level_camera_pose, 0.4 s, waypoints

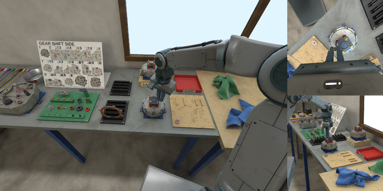R 85 483 441, 0 100 0, -81 0 58, 9. Base. Head 21 46. Camera 616, 0 72 69, 100 0 0
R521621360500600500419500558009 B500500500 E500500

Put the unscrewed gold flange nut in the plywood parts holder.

R536621359501600500482500598000 E499500
